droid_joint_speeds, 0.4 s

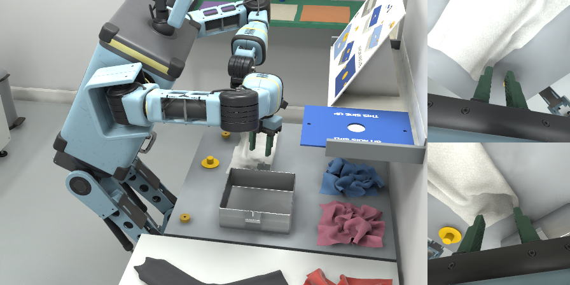R joints 129 23 -108 112 -83 78 25, 419 -77 77, -5 -6 -100, 88 -48 -1, 47. L joints 128 28 -107 130 89 -75 40, 342 86 71, -1 0 -100, -87 -49 1, 21. Torso joints 388. Base. Camera 498 -1561 1041, -13 84 -53, 99 13 -2

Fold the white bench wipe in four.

[-0.02, -0.06, -0.02, -0.16, 0.10, 0.05, 0.42, 0.68, 0.02, -0.24, 0.02, -0.12, 0.04, 0.02, 0.66, 0.86, 0.000, 0.000, 0.000, 0.000]
